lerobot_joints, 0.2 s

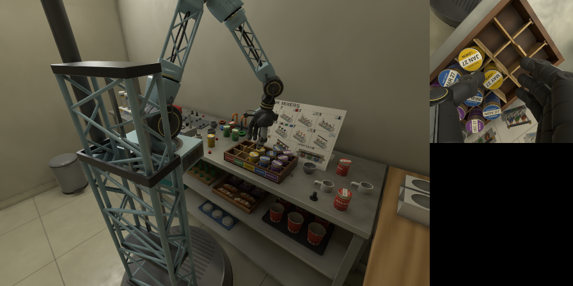R joints 13 24 -33 129 31 42 -101, 426 -278 923, 1 18 -98, 86 50 10, 56, tips 0 -40 175, 30 38 178, 0 38 178, -30 38 178. Torso joints 478. Base. Camera -435 -510 1367, 78 43 -46, 47 -88 -3
{"j1.pos": 13.1, "j2.pos": 23.8, "j3.pos": -33.3, "j4.pos": 128.9, "j5.pos": 31.4, "j6.pos": 42.3, "j7.pos": -101.2, "grip.pos": 36, "thumb_x.pos": 0.0, "thumb_y.pos": -40.3, "thumb_z.pos": 175.3, "index_x.pos": 30.3, "index_y.pos": 38.2, "index_z.pos": 178.3, "middle_x.pos": 0.0, "middle_y.pos": 38.5, "middle_z.pos": 178.3, "ring_x.pos": -30.3, "ring_y.pos": 38.2, "ring_z.pos": 178.3, "t1.pos": 477.7, "forward.pos": 0.0, "left.pos": 0.0, "turn_left.pos": 0.0}

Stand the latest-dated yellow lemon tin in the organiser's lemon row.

{"j1.pos": 6.6, "j2.pos": 19.8, "j3.pos": -33.4, "j4.pos": 132.6, "j5.pos": 29.3, "j6.pos": 39.5, "j7.pos": -93.9, "grip.pos": 37, "thumb_x.pos": 0.0, "thumb_y.pos": -41.1, "thumb_z.pos": 175.3, "index_x.pos": 30.3, "index_y.pos": 38.3, "index_z.pos": 178.3, "middle_x.pos": 0.0, "middle_y.pos": 38.9, "middle_z.pos": 178.5, "ring_x.pos": -30.3, "ring_y.pos": 38.6, "ring_z.pos": 178.4, "t1.pos": 477.6, "forward.pos": 0.1, "left.pos": 0.0, "turn_left.pos": 0.0}
